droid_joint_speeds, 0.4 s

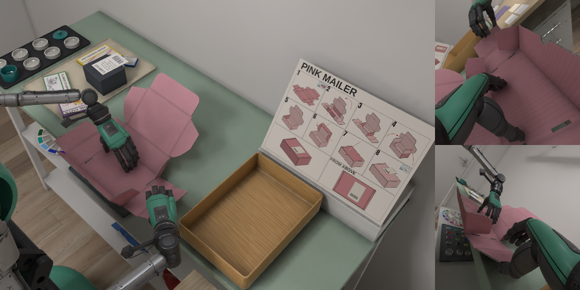R joints -12 32 3 92 109 -57 -91, 401 -225 867, 33 50 -80, 44 67 59, 46, tips 15 16 124, 21 77 125, 4 77 126, -12 78 122, -28 80 110. L joints 41 20 -54 64 79 -64 -72, 467 33 815, 0 -3 -100, 6 100 -3, 96, tips 16 10 123, 21 -106 124, 4 -106 125, -13 -107 122, -28 -104 102. Torso joints 368. Base. Camera -13 -837 1947, 49 44 -75, 67 -74 0

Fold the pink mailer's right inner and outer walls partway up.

[-0.04, 0.24, -0.21, 0.81, -0.65, 0.51, 1.13, 0.53, -0.002, 0.001, 0.001, 0.000, 0.000, 0.000, 0.000, 0.000, 0.000, 0.000, 0.000, 0.000, 0.000, 0.000, 0.000, 0.00, -0.01, 0.00, -0.01, 0.00, 0.00, 0.00, 0.11, 0.000, 0.000, 0.000, 0.000, 0.000, 0.000, 0.001, -0.003, 0.000, 0.000, 0.000, 0.000, 0.000, 0.000, 0.000, 0.000, 0.000, 0.000, 0.000]
